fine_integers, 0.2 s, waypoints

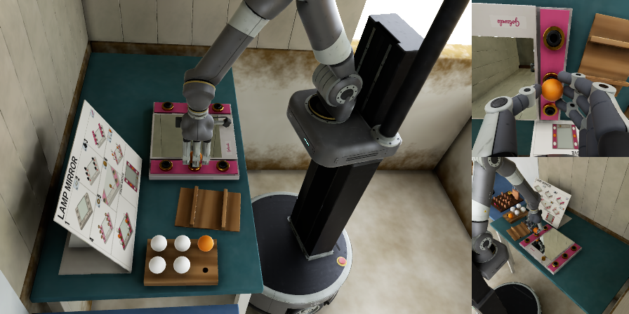R 478 -41 934, 0 0 -100, 24 97 0, 38, tips 0 -27 174, 30 22 176, 0 34 178, -30 22 176. Base. Camera 745 838 1923, -29 -62 -73, -94 31 11
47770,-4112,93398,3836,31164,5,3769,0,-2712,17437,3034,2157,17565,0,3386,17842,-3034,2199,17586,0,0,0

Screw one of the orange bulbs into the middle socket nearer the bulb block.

47710,-3990,93289,11366,29268,2,2302,0,-2161,17339,3034,2320,17669,0,2344,17646,-3034,2363,17690,2,0,0
